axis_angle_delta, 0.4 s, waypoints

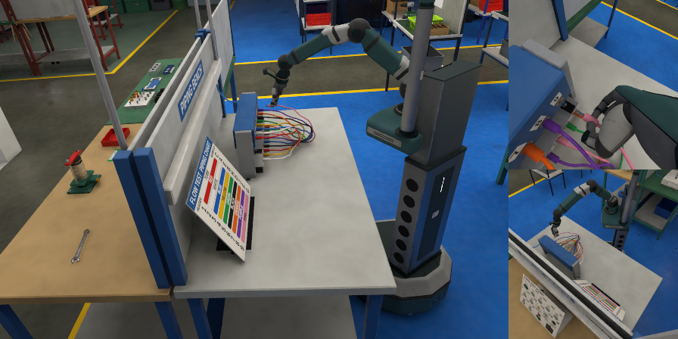R 565 397 168, -25 55 -80, 69 -48 -55, 1, tips 19 35 106, 18 57 108, 7 45 62. Base. Camera -882 1355 964, 72 -41 -55, -54 -84 -9

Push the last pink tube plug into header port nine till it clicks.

position: 0.1 0.1 -0.4; rotation: 0.24 -0.97 0.03 0.3; gripper: 0.1; thumb: 0.1 0.8 -0.3; index: 0.2 -0.9 -0.5; middle: 0.0 0.0 0.0
base: 0.0 0.0 0.1
